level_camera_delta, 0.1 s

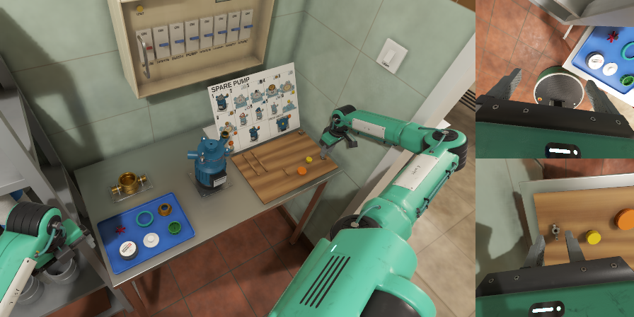R 465 940 838, 0 100 1, -79 0 -61, 35. L -352 791 286, 0 100 0, 63 0 78, 110. Base. Camera 996, 7 77 63, 100 -9 0

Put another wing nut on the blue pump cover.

R500504500 L500500500
